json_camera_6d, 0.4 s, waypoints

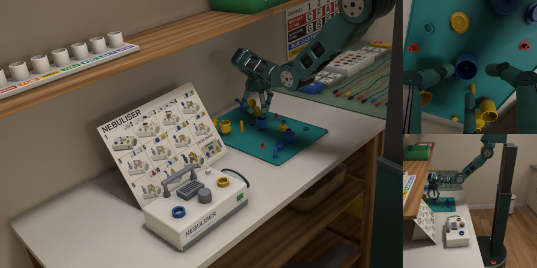R 231 -93 1679, 13 88 46, -77 38 -51, 55, tips 0 -36 153, 31 18 153, -31 18 152. Base. Camera 827, -13 -88 -47
{"arm": {"position": [0.231, -0.093, 1.679], "rotation": [0.619, 0.285, -0.731, -0.773, 0.382, -0.506], "gripper": 0.055, "thumb": [0.000, -0.036, 0.153], "index": [0.031, 0.018, 0.153], "middle": [-0.031, 0.018, 0.152]}, "base": [0.000, 0.000, 0.000]}

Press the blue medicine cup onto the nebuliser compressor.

{"arm": {"position": [0.236, -0.085, 1.689], "rotation": [0.613, 0.303, -0.730, -0.780, 0.381, -0.497], "gripper": 0.055, "thumb": [0.000, -0.036, 0.153], "index": [0.031, 0.018, 0.153], "middle": [-0.031, 0.018, 0.152]}, "base": [0.000, 0.000, 0.000]}
